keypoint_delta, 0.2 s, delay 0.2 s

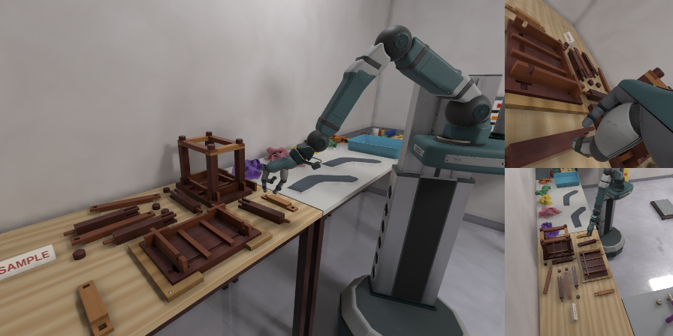R 64 362 796, -23 97 1, -97 -23 -2, 9, tips 15 30 124, 15 64 126, 6 43 74. Base. Camera 1267, 0 33 94, 100 0 0

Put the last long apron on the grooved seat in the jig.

R499500499505501501496499501t500500500i500500500m500500500 B437498543
